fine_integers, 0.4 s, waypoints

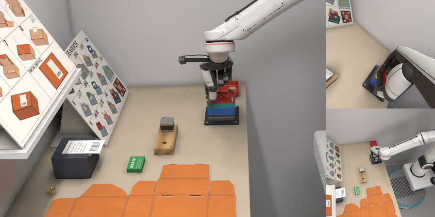R 508 -209 886, 1 -4 -100, 14 -99 5, 7, tips 24 45 154, 25 85 156, 9 62 100, -14 57 89, -30 56 80. Base. Camera 423 1433 1677, 13 -89 -44, -99 -11 -9
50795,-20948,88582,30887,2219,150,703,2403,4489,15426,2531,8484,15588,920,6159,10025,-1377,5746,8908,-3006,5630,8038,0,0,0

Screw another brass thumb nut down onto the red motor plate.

50868,-20593,88435,29238,-10403,-174,0,2503,5089,15226,2636,7953,15389,925,6262,9456,-1474,5900,8488,-3041,5806,7577,-3,-1,1
